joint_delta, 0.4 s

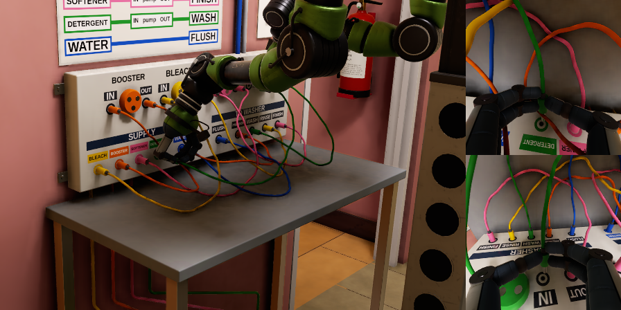R joints -16 1 102 -37 -96 -78, 520 -155 206, 26 12 -96, -8 99 10, 4, tips 0 -10 126, 12 11 130, -12 13 132. L joints -12 2 78 -37 -75 -68, 520 183 69, 26 -12 -96, 8 99 -10, 4, tips 0 10 126, 12 -11 130, -12 -12 131. Torso joints 816. Base. Camera -532 1187 530, 63 -72 -29, -75 -66 4

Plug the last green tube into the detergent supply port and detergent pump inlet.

R500500501500500500496t500513492i500488493m500484490 L489482532512443562496t500487492i500512493m500515491 B500500500
